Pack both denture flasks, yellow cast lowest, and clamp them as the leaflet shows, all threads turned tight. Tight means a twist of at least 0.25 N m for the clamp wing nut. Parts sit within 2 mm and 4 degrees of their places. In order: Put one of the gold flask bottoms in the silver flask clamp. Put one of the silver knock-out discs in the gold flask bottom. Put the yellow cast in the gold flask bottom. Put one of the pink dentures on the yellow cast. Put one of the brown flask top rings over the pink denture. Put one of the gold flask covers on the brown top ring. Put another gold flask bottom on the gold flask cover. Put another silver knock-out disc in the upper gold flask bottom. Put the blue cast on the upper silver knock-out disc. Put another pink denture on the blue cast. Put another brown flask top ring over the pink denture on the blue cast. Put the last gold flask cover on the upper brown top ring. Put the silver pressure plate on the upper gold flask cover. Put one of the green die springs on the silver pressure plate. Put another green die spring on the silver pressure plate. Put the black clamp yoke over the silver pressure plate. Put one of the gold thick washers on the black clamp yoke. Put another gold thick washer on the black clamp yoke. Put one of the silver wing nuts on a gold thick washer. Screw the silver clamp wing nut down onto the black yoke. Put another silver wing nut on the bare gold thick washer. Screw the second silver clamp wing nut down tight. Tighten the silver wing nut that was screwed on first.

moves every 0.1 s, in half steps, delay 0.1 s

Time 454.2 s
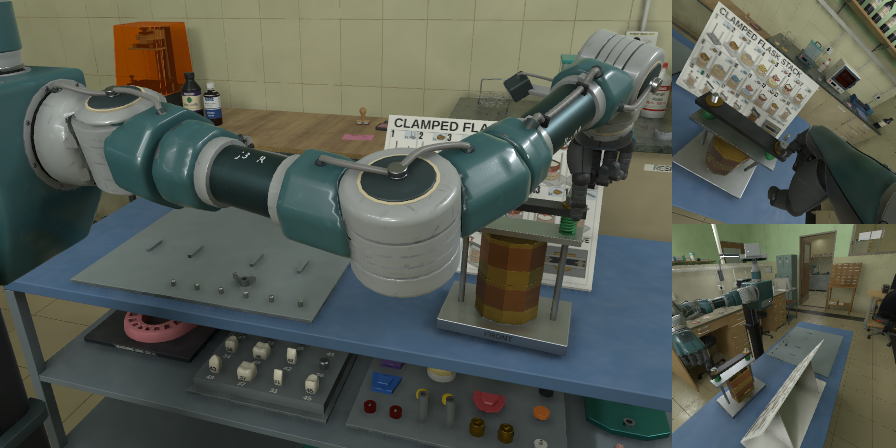C525 R579576432501600501541499591029t515518624i513581626m506544574r490540566l479539559e510550359

R486500544i502492499
R503500546i502496500
R522502537i501500501
R535502523i500504501
R538502505i500507501
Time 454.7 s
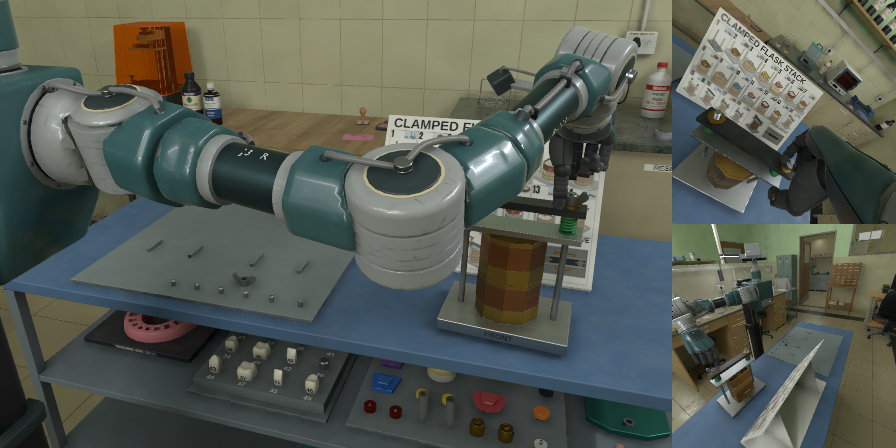C525 R578576440501600501541499591022t515518624i516567624m506543574r490540566l479539559e512549363

R536500484i498511502
R525502476i498509501
R512500484i498507501
hold
Ri499499500
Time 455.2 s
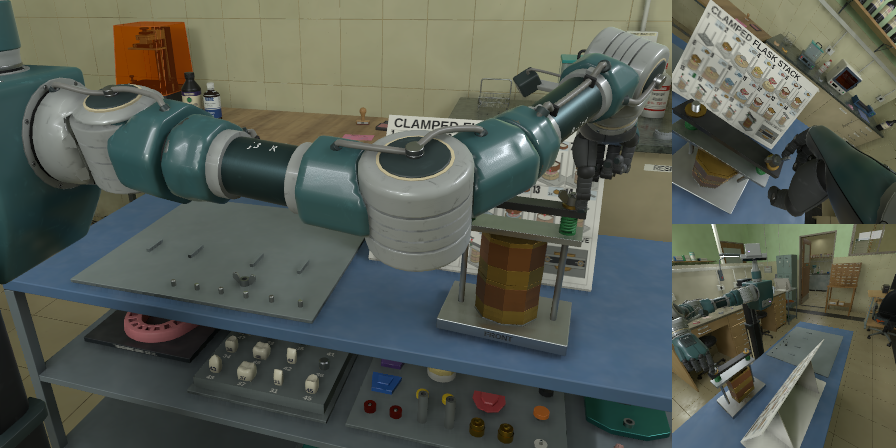C525 R585577438500600501540499591028t515519624i515579626m506544574r490540566l479539559e514548367

hold
Rt500503500i499500499
R494496504t500504500i500500499
R493492510t500504500
R492482512t500504500
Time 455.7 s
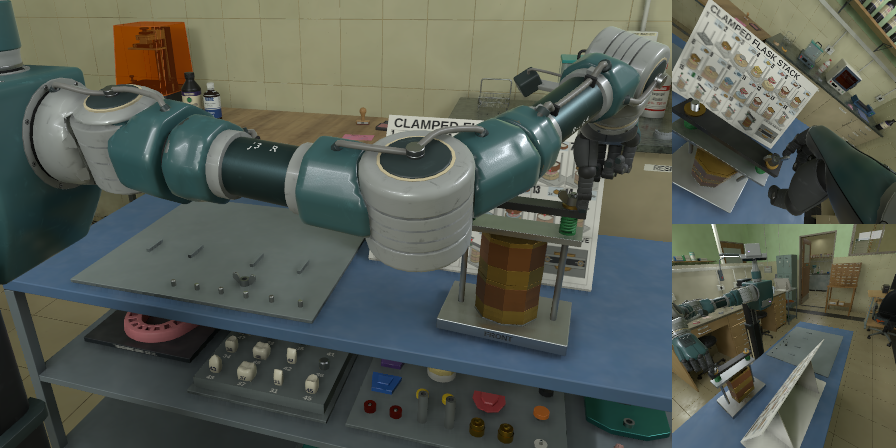C525 R585576438500600501541499591027t515520624i515581625m506544574r490540566l479539559e514548367

R492474512t500503500
R492464512t500503500
R493460510t500503500
R495468511t500500501
R495482511t500502499i500495500m500500499r500500499
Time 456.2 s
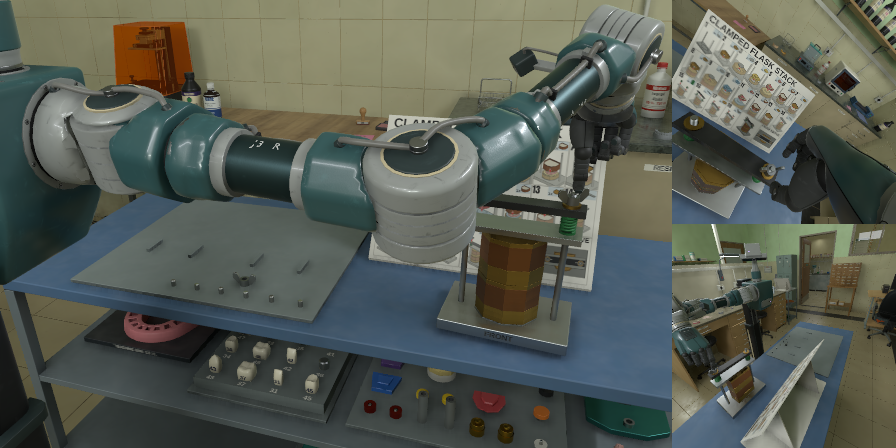C525 R584570441501600501541499591022t515525624i515580625m506544574r490540566l479539559e516547369

Rt500501500i500498500m500499500r499500500
Rt500502500i500493500m500500501
Ri500490500m500500501
Rt500501500i500497500m500501500
Rt500508498i501493499m500500497r501501498l500500499
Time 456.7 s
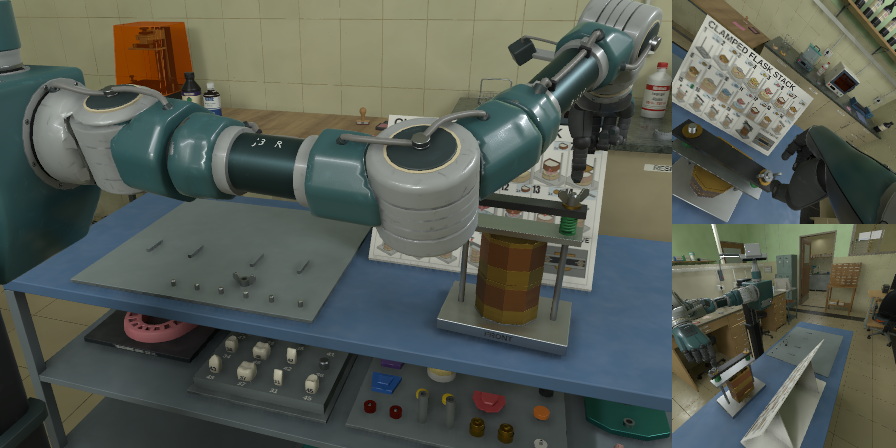C525 R584568443501600501541499591016t515527624i515573625m506543575r489540566l479539559e516546370

Rt499500500i500497500m500500499r501500500l500500501
R496492500t500501500i500498500
R496480498t500496501i500502501m500500502r500500501e502484505
R496462500t500498500i499500500e502466505
R496448500t500503499i500496499m500501500r500500499l500500499e502452505
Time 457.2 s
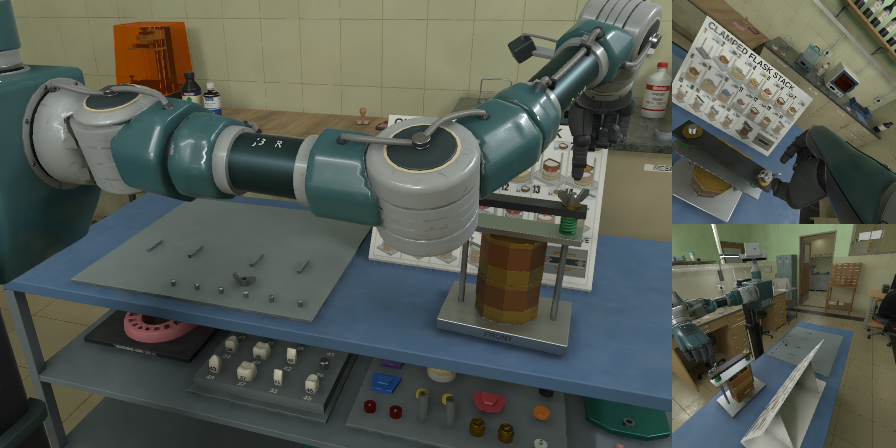C525 R584566443501600501541499591012t515529624i515569625m506543573r490540566l479539560e516546371

R496440500t500499500i500497500m500501500r499500500e504448506
R498442499t500502500i500497500e502450505
R498452499t501505499i501495499m500500498r500500498l501500499e503454504
R496462498t500498500i500499500m500499500r500500501l501500500e501460503
R496464498r500500501e501462503
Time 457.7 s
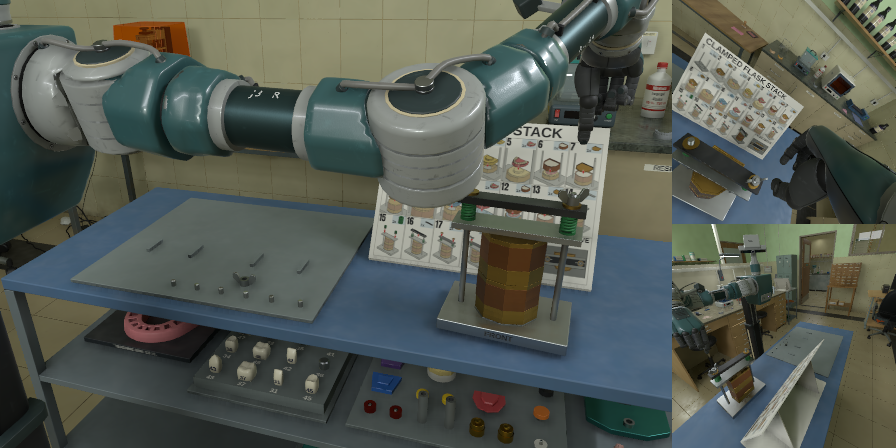C525 R584553443501600501541499591010t515530624i515566625m506544574r490540565l478539559e517534371

R496460500m500500502e501460503
R496466500e500458500
R496480500e500470500
hold
hold
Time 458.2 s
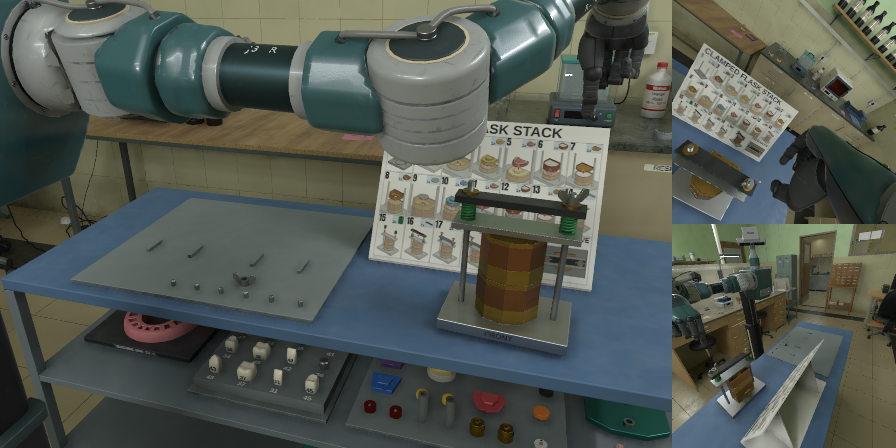C525 R584545443501600501541499591013t515527624i515566625m506544574r490540566l479539559e516524371

hold
R496496498
hold
R488496507t500496500i499504500
R467498527
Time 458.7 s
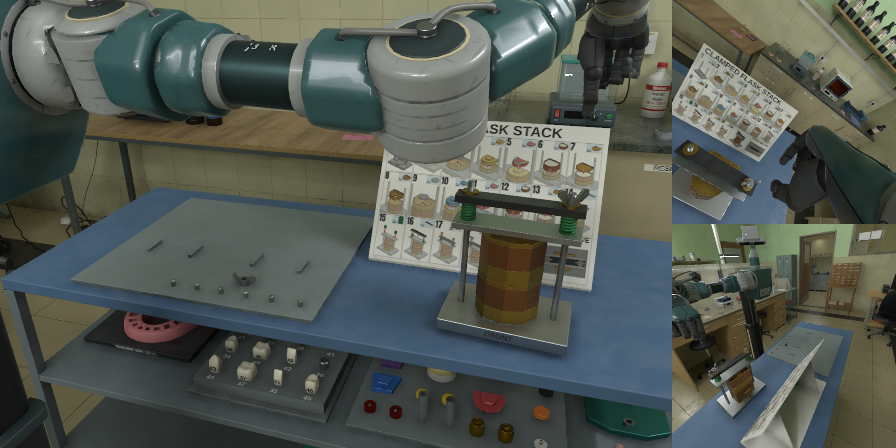C525 R584545443501600501541499591013t515527624i515566625m506544574r490540566l479539559e516524370

R445498551500498500500
R427498570
R419498579498498499500i500501500
R413500581497498501500
R410498579499496502500
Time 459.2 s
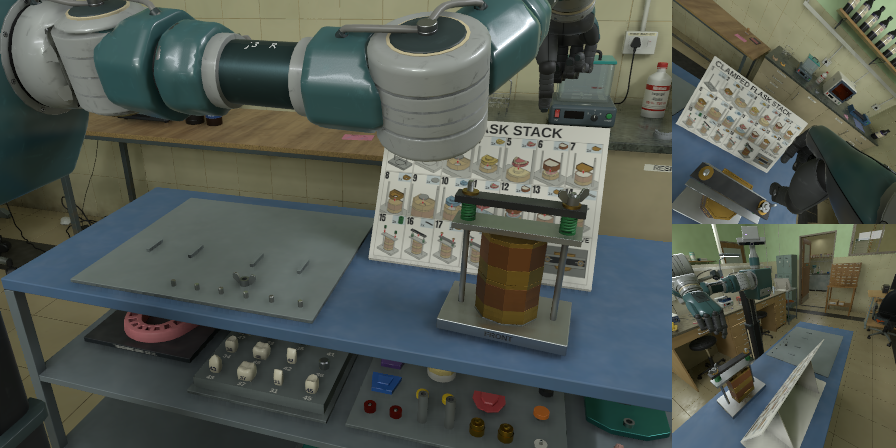C525 R571545456501600500540499592019t515523624i515570625m506544575r490540566l479539559e517524371

R408498574
R404498567500498500500
R400498561500498500500
R396502557
R396510552500496500500
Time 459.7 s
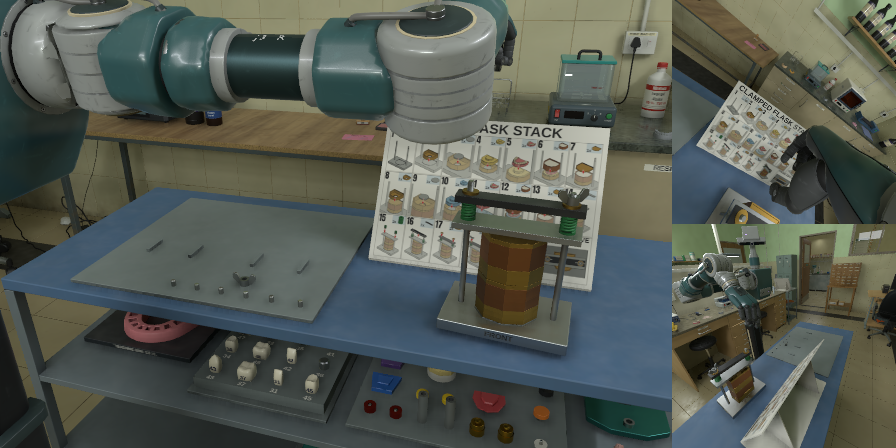C525 R548545474500600500538500593019t515523624i515570625m506544575r490540566l479539559e519522376

R396524546
R401540537
R404556530502498501500
R407566524
R408570521500496500500
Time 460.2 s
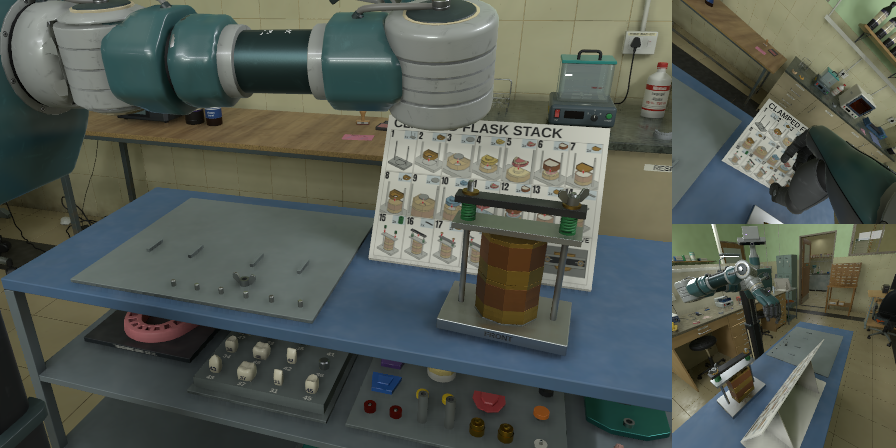C525 R523553486500600500536500593019t515523624i515570625m506544575r490540566l479539559e521521382

R410572517
R409574515
R409574510500498500500e507502532
R409574506
R411576500503498499500
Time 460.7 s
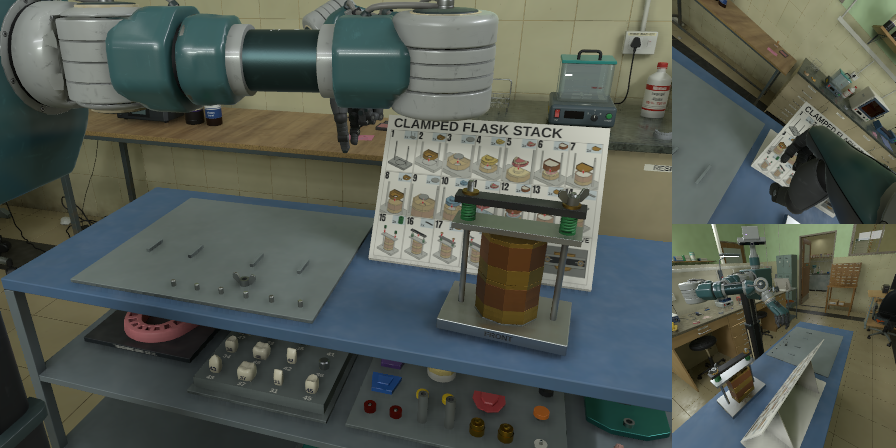C525 R501572490500600499534500594019t515523624i515570625m506544575r490540566l479539559e523522390

R411578496501498498500
R411576491500496500500e504512557
R412578489e503512563
R416578487
R416580480500498500500
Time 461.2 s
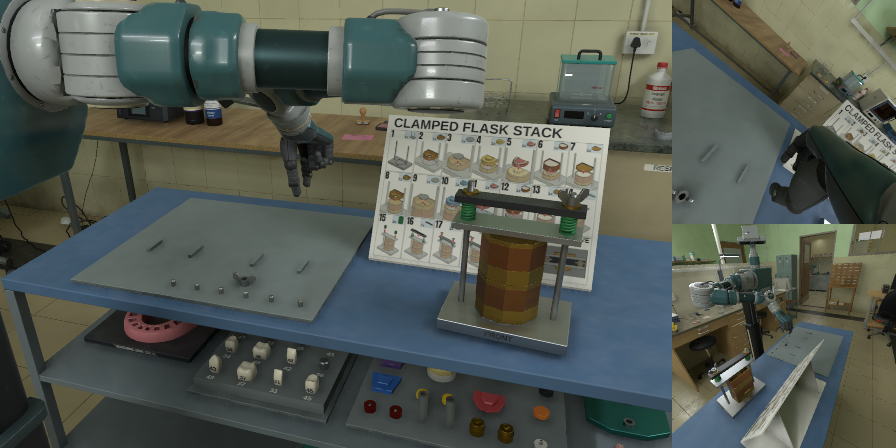C525 R479591490500600500531500595019t515523624i515570625m506544575r490540566l479539559e524525404

R417580474
R419582470501496498500
R419582470
R431580474502498501500e476560555
R453572482501498503500
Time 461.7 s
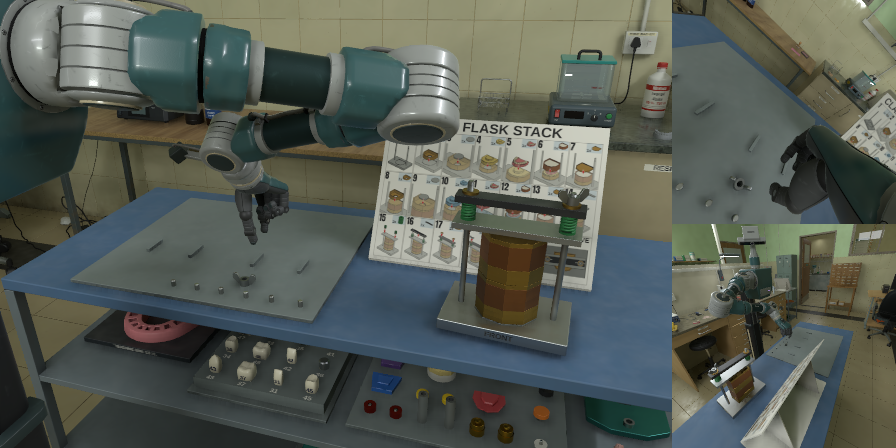C525 R459612484500600500530500596019t515523624i515570625m506544575r490540566l479539559e521539421

R477556492
R491530496
hold
hold
hold
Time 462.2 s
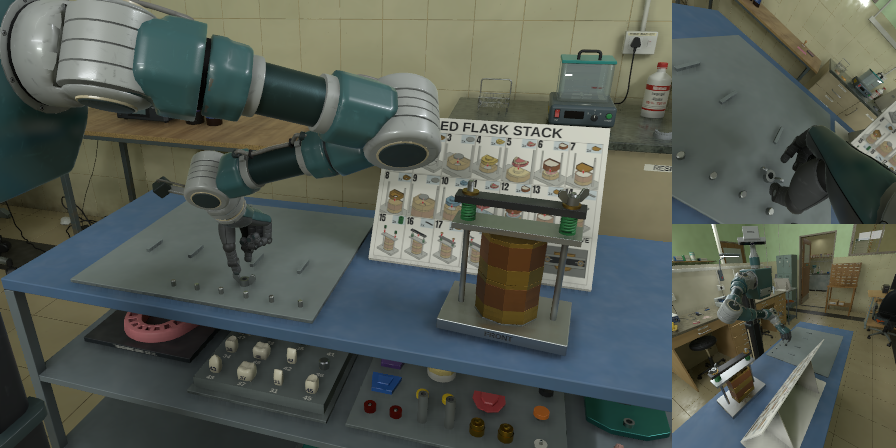C525 R453623482499600500529500596019t515523624i515570625m506544575r490540566l479539559e518547427

hold
hold
R500500500
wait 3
R498516499
R498534499
R499546497
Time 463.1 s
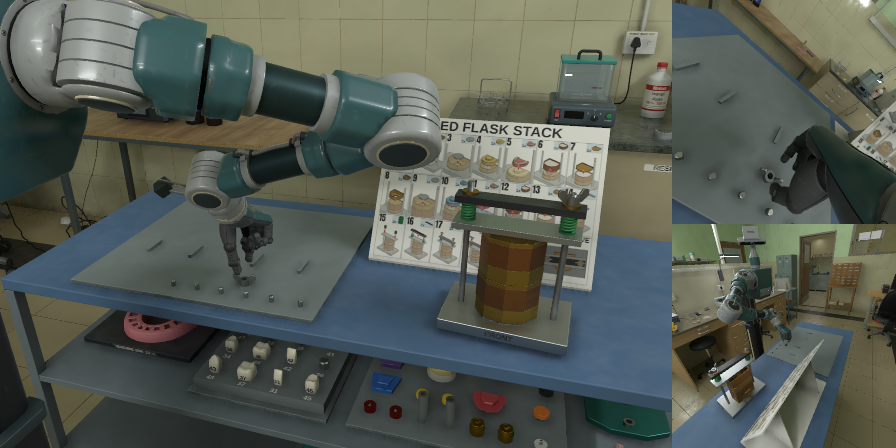C525 R453624482499600500529500596019t515523624i515570625m506544575r490540566l479539559e518547427

R498540499
R496526498
hold
hold
Rt500502500i500498500
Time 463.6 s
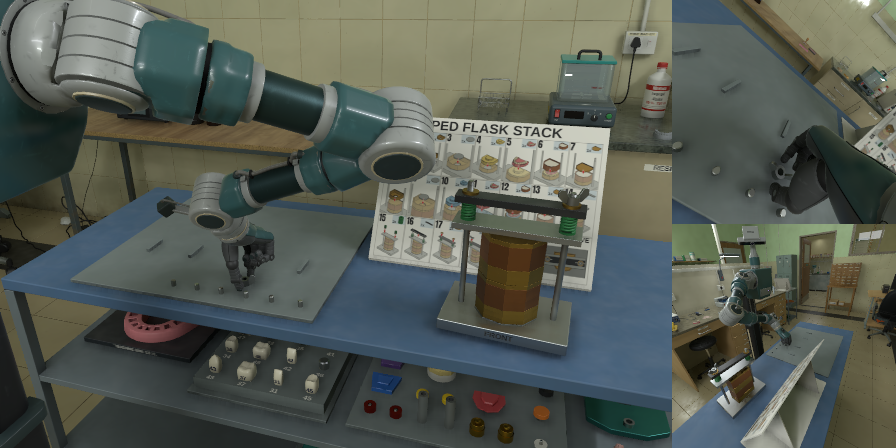C525 R453632482499600500529500596019t515523624i515570625m506544575r490540566l479539559e516551427

Rt500504500i500495500
R498500499500500500500
Rt500503500i500495500
Rt500503500i500494500
Ri501495500
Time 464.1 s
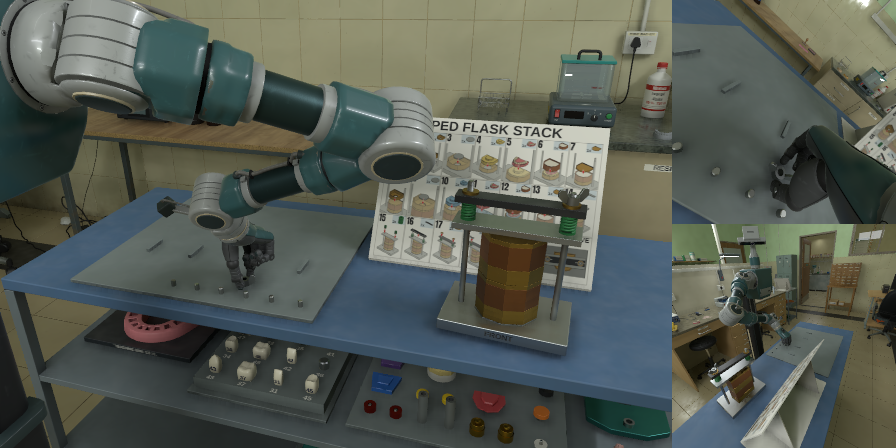C525 R453632482499600501529500596013t515527624i515567626m506544575r490540566l479539559e516551427

Rt500503501i501494500
Rt500503501i501494500
Rt500504500i501494500
R497502496t500501500i501493500
Rt500505499i500495499
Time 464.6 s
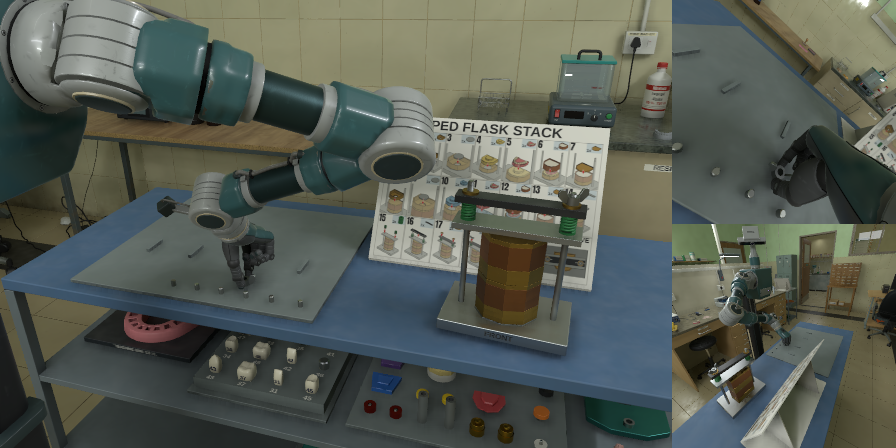C525 R453632482499600501529500596008t515530625i516562626m506544575r490540566l479539559e516551427

Rt501509498i501491497m500500498r500500498l500500499
Rt501514496i502487495m500500497r500500497l500500497
hold
Rt501514496i502486495m500500497r500500497
Rm500500497r500500497l501501498
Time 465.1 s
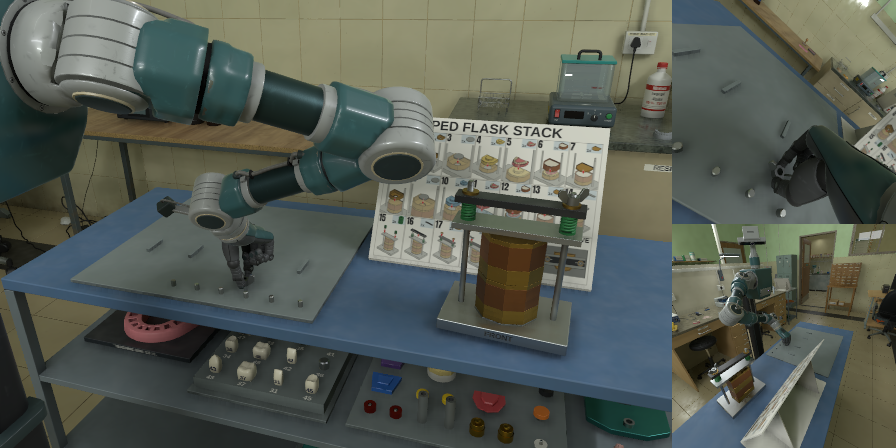C525 R453632482499600501529500596005t515532625i515560626m507544572r490540563l479539557e516551427

Rm500500497l501501498
Rm500500497r500500497l501501498
Rm500500497r500501497l500500498
hold
Rm500500497r500501497l500500498
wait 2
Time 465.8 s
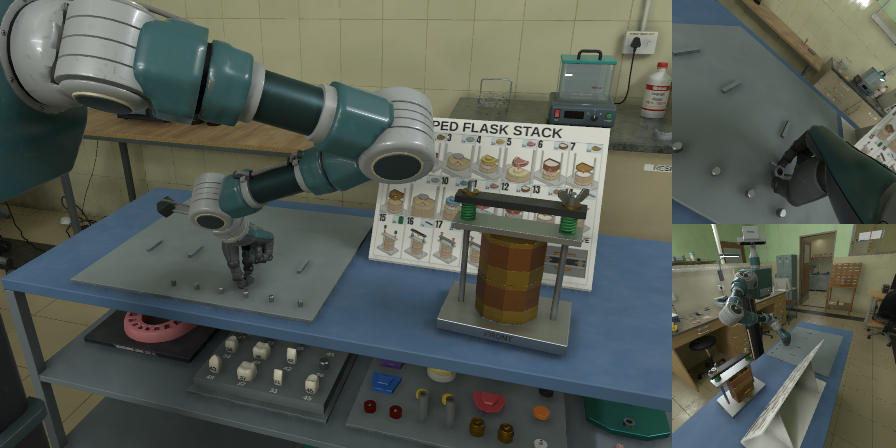C525 R453632482499600501529500596006t515532625i515560626m507544566r490541558l478540553e516551427

R498494499m500500497r500501499l500501499
R498486499
R498480499t501512497i502488497m500501498l500501499e508484497
R496480498t500508498i501492498r500502499e507484499
R496486498t500507498i501493498m500500502r500501501l501500501
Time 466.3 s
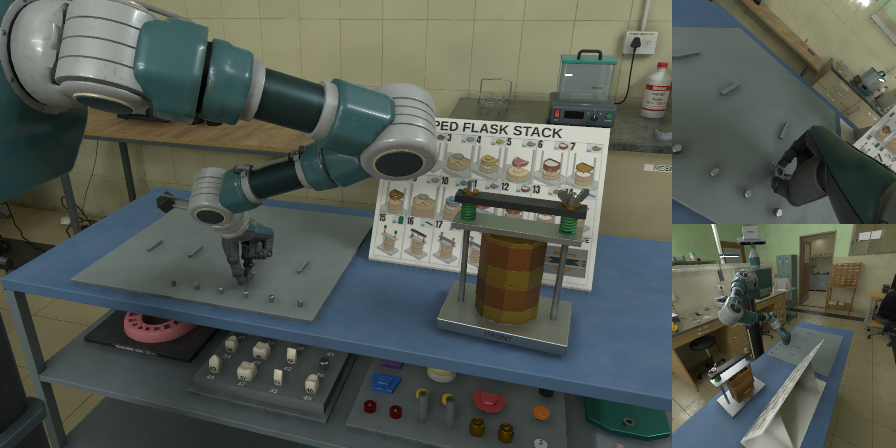C525 R454629482499600500529500596006t515532625i515560626m507545563r490542557l478542551e517550427

Rm500499503l501499502
Rr500499502
Rm500500502r500499502
hold
R498482499
R500454500
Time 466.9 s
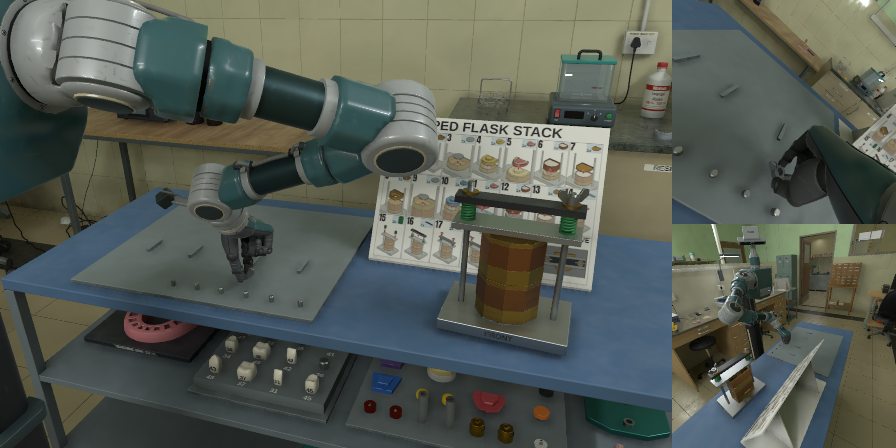C525 R453628482499600500529500596006t515531625i515561626m507544566r490542559l479541553e517549427

R514426504
R540414510499502497500
R566414516t501508498i502491497l500500501e528426440
R583422517498504499500t500507499i501492498
R590428516
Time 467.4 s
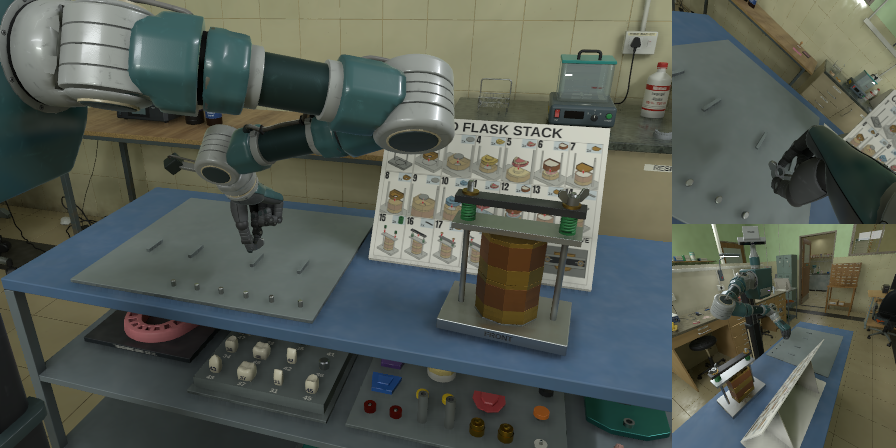C525 R461612484500600500530500596006t515531625i516560626m507544566r490542559l479541553e521538419

R592432512500504500500
R592432506500504500500
R595434501500504500500
R596434494500504500500
R596434490
